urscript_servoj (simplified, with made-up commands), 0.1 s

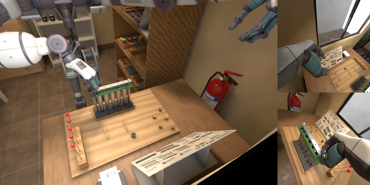R joints 85 43 -90 130 45 -68 58, 511 11 247, 0 0 -100, 82 58 0, 19, tips 21 39 153, 33 77 154, 8 79 154. L joints 101 37 -19 27 59 -106 -12, 808 541 596, -26 -47 -85, -96 21 18, 42, tips 22 -27 153, 30 -89 155, 6 -89 154. Torso joints 560. Base. Camera 1145 -17 807, -63 32 -71, 41 91 4
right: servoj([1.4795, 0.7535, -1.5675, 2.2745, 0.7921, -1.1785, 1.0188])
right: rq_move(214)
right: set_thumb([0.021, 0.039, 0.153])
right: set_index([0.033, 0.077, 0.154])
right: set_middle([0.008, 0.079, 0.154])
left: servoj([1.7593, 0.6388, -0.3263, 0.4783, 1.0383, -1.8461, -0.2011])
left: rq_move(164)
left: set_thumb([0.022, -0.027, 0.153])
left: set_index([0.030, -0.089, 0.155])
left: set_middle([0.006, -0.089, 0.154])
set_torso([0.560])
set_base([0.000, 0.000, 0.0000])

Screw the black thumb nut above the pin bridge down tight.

right: servoj([1.4426, 0.6554, -1.5415, 2.3024, 0.6604, -1.5194, 1.4246])
right: rq_move(246)
right: set_thumb([0.023, 0.056, 0.147])
right: set_index([0.032, 0.072, 0.152])
right: set_middle([0.008, 0.072, 0.151])
left: servoj([1.7615, 0.6391, -0.3263, 0.4765, 1.0381, -1.8461, -0.2023])
left: set_thumb([0.022, -0.026, 0.153])
left: set_middle([0.006, -0.090, 0.155])
